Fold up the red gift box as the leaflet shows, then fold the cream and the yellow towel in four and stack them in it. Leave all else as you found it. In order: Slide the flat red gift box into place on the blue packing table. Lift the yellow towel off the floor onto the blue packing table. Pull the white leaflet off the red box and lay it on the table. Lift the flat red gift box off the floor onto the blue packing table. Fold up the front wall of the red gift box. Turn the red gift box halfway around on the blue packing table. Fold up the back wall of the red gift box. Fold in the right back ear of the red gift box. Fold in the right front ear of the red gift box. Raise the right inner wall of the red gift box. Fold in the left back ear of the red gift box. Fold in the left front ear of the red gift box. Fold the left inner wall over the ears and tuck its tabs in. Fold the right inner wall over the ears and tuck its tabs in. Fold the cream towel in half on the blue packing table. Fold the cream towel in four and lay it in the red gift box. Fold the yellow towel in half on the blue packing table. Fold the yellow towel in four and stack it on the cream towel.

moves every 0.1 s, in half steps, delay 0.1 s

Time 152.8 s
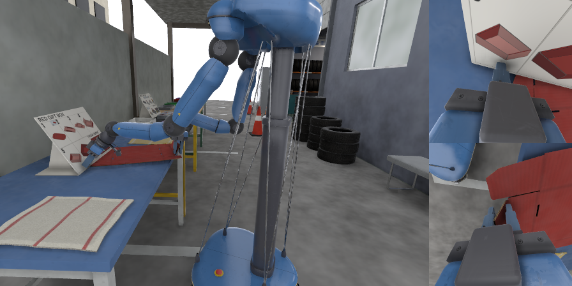C516 R447606571490599496407489465025e531564576 L346604506438577490483499598000e458549490

hold
hold
hold
hold
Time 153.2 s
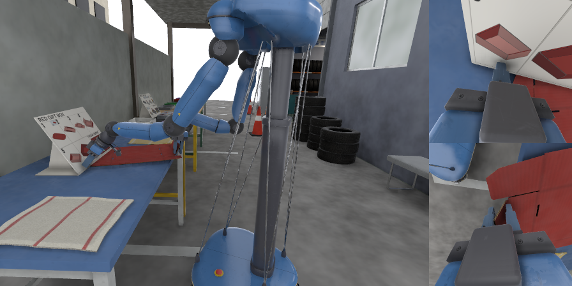C516 R447606571490599496407489465025e531564576 L346604506438577490483499598000e458549490

hold
hold
hold
hold
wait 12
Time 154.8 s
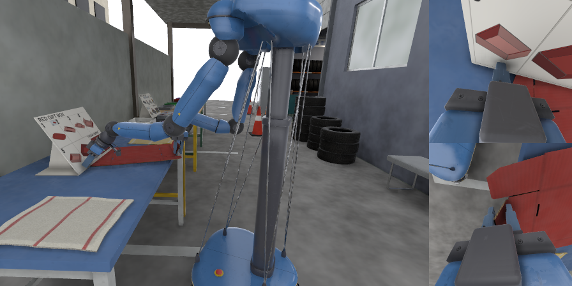C516 R447606571490599496407489465025e531564577 L346604506438577490483499598000e458549490

hold
hold
hold
hold
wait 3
